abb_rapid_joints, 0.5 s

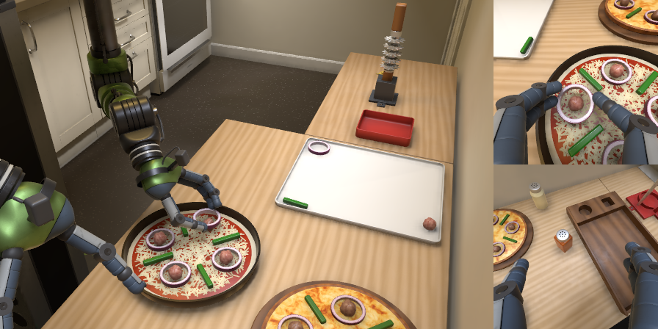R joints 43 9 137 50 -110 87, 472 -453 1026, 58 -35 -74, -42 -90 10, 126, tips 0 -75 146, 12 74 147, -12 74 147. L joints -49 -9 119 -4 -56 119, 455 -69 851, 75 9 -66, 0 -99 -13, 43, tips 0 31 145, 12 -26 146, -12 -32 147. Torso joints 561. Base. Camera 741 -688 1439, -26 78 -57, 95 32 0
T_ROB_R: MoveAbsJ [43.2,8.7,137.0,49.9,-110.4,87.2], vmax, fine, tool0;
T_ROB_R: g_MoveTo 126.1;
T_ROB_R: Set_thumb [0.0,-74.9,145.6];
T_ROB_R: Set_index [11.5,73.7,146.7];
T_ROB_R: Set_middle [-11.5,73.6,146.7];
T_ROB_L: MoveAbsJ [-49.1,-8.6,118.6,-4.2,-56.0,118.6], vmax, fine, tool0;
T_ROB_L: g_MoveTo 43.4;
T_ROB_L: Set_thumb [0.0,31.5,145.2];
T_ROB_L: Set_index [11.5,-26.5,145.5];
T_ROB_L: Set_middle [-11.5,-31.5,146.7];
Set_torso [561.1];
Set_base [0.0,0.0,0.0];

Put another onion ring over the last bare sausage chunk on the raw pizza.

T_ROB_L: MoveAbsJ [-49.1,-9.4,116.0,-4.3,-52.7,118.8], vmax, fine, tool0;
T_ROB_L: g_MoveTo 40.3;
T_ROB_L: Set_thumb [0.0,31.0,145.2];
T_ROB_L: Set_index [11.5,-26.2,145.4];
T_ROB_L: Set_middle [-11.5,-29.5,146.7];
